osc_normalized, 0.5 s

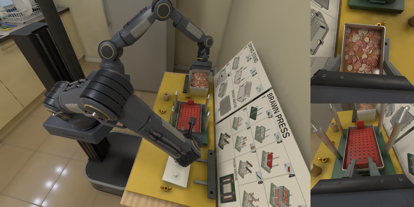R 528 -91 64, -1 82 -57, 100 2 0, 32. L 560 299 63, 1 -42 -91, -100 -1 0, 104. Base. Camera 514 -540 665, -20 69 -70, 97 24 -5

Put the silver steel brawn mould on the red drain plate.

[0.001, 0.000, -0.002, 0.000, 0.000, 0.000, 0.17, 0.000, 0.000, 0.000, 0.000, 0.000, 0.000, -0.71, 0.000, 0.000, 0.000]
